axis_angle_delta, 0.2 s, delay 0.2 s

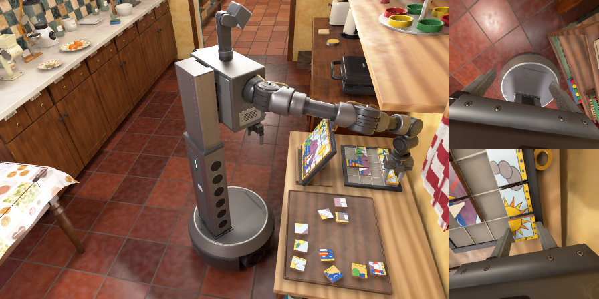R 504 -645 765, 0 0 -100, 70 -72 0, 49. L 294 116 643, 0 0 -100, 0 -100 0, 110. Base. Camera -652 -1136 1826, 39 68 -63, 83 -55 -7

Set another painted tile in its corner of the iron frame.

right position: 0.0 0.0 -1.4; gripper: 3.9
base: 0.0 0.0 0.0
